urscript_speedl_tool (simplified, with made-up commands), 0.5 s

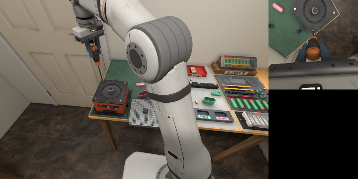R -182 303 501, 0 100 0, -66 0 -75, 31. Base. Head 8 48. Camera 579, 0 74 67, 100 0 0

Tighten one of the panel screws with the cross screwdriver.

speedl(in_tool([0.004, 0.007, 0.001, 0.00, 0.02, -2.14]), a=5)
rq_move(205)
set_base([0.000, 0.000, 0.000])
set_head([0.00, 0.00])
